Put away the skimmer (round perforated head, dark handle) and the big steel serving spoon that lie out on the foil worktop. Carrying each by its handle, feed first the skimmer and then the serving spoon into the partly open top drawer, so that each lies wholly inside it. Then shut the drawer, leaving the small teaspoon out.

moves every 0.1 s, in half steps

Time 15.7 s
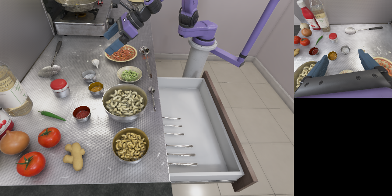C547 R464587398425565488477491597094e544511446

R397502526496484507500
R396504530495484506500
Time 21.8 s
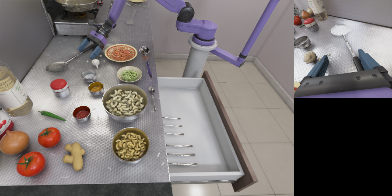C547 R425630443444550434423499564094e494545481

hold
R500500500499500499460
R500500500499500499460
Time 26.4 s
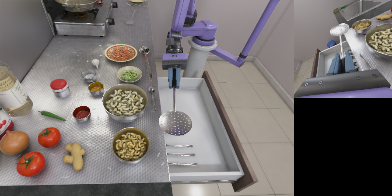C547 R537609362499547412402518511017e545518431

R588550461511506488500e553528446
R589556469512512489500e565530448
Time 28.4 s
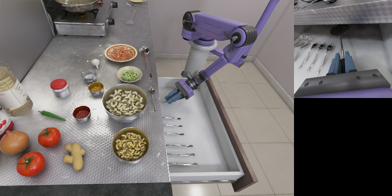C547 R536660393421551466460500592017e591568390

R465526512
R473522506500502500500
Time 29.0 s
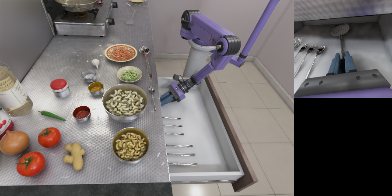C547 R529667394420550467463501593017e581576388

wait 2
R500500500500500500522
hold
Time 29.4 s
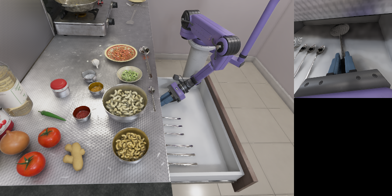C547 R529667394420550467463501593017e581576388

hold
hold
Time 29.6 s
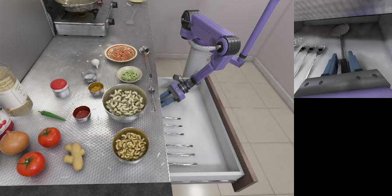C547 R528667394420550467463501593039e581576388

hold
hold
R504490498
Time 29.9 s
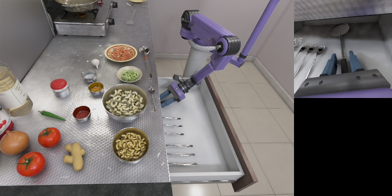C547 R529667394420550467463501593039e581576388

R512474495500498500500
R523458489500494497500
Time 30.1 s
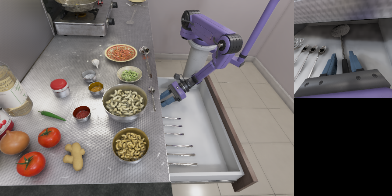C547 R530664394420550467462501592039e583573388

R531444477500486494500
R537444461499478492500
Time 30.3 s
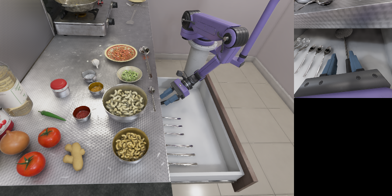C547 R533658392423552463458502591039e585565390

R538452448499470489500
R534462444501466487500e472430529
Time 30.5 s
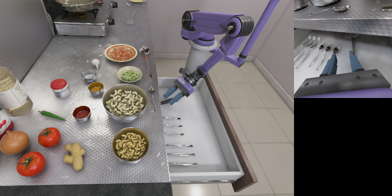C547 R538653386430555455448504585039e585557392

R528466445499466486500
R524466446496466486500
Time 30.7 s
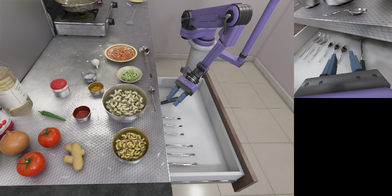C547 R541649380440559446437507578039e580550395

R517466451496466486500
R513464455498466487500
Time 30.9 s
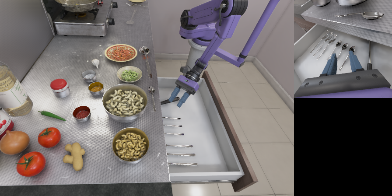C547 R543645374450561438428511569039e574544398

R508460461498466487500
R504456469495464488500e428448559
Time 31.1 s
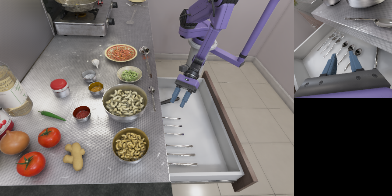C547 R544641370462563432421515559039e567537403

R499452477494464489500e428452578
R495450485497462492500e434456589
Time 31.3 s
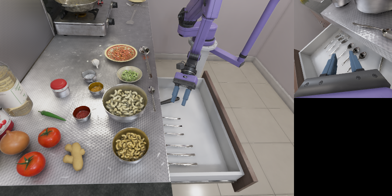C547 R544635367474563427414520547039e559532411

R491448495497462495500e439458587
R485448508497462497500e446462588
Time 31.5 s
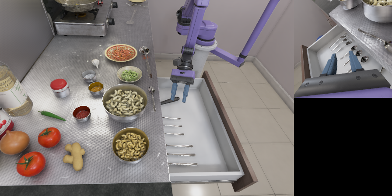C547 R543630367486562423409522534039e552527421

R477450523499462501500e451464588
R467452537502464507500e456466589
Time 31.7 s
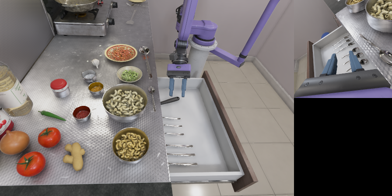C547 R541624369497562422405522521039e546523431

R455458554505466510500e461468589
R449464567503470511500
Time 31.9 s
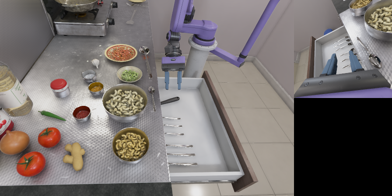C547 R535619375504563423402518509039e542520441

R445470580503474511500
R446478588503478511500
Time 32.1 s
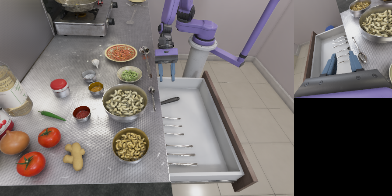C547 R529615383509565424401514500039e538517450

R452486594503480508500
R458492596504484504500e478488558
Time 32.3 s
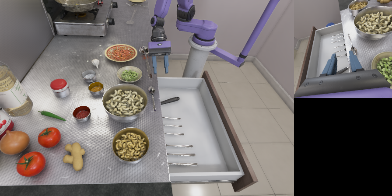C547 R523614394512566426401510493039e536515458

R462498600506488502500e480488552
R466502601506490502500e482492551
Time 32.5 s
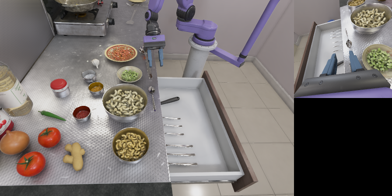C547 R518613405515567427401509489039e534514464

R468506602506492502500e482496548
R472510598506494502500e480500544
